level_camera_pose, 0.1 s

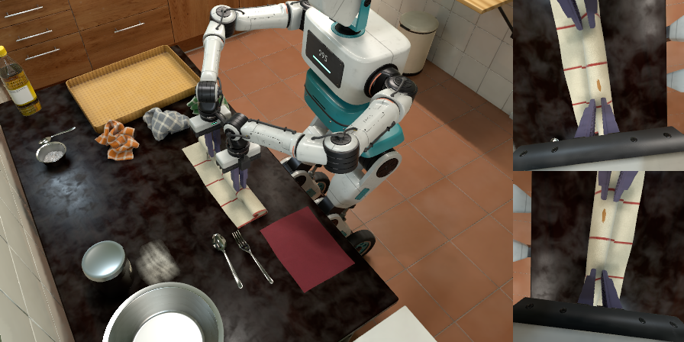R -144 1086 1000, 0 100 -1, -85 0 -52, 14. L -53 1086 853, 0 100 -1, 85 1 52, 14. Base. Camera 1897, 0 77 64, 100 0 0
R464771500500600499415500448014 L487772463500600499585501552014 B500500500

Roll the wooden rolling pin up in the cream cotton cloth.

R464772500500600500415500447013 L487772463500600500585500552014
